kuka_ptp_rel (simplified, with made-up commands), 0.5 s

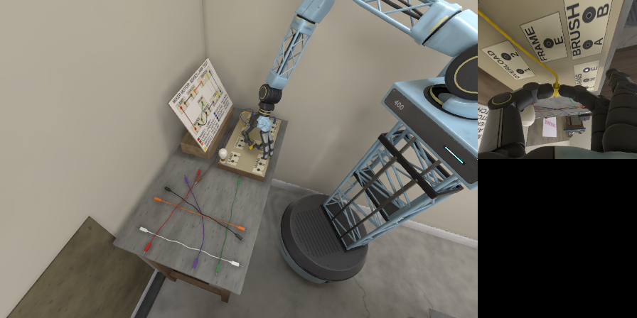R joints 68 75 21 103 24 13 147, 511 -349 891, 30 32 -90, -63 77 7, 7, tips 0 -19 157, 30 97 175, 0 12 160, -30 94 176. Torso joints 842. Base. Camera 820 333 1732, -20 -58 -79, -96 26 6

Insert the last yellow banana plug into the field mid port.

PTP_REL {A1 0.01, A2 -1.08, A3 0.09, A4 1.67, A5 -0.68, A6 -2.60, A7 -1.13}
GRIP(0.0)
SET_index({index_x 0.0, index_y -3.2, index_z 1.4})
